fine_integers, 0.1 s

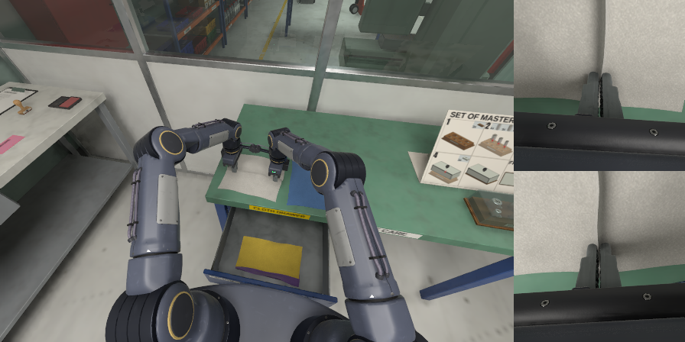R 620 33 864, 0 0 -100, 100 -10 0, 2. L 638 217 864, 1 0 -100, -100 10 -1, 2. Base. Head 10 50. Camera 49 14 1586, 63 11 -77, 17 -98 0
61953,3315,86354,23274,21077,81,231,63832,21702,86351,-21032,23237,-88,226,0,0,0,1741,8728

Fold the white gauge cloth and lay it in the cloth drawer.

61719,3321,87337,23308,21107,-42,0,63595,21711,87323,-21135,23348,48,0,-1,-6,-2,1738,8730
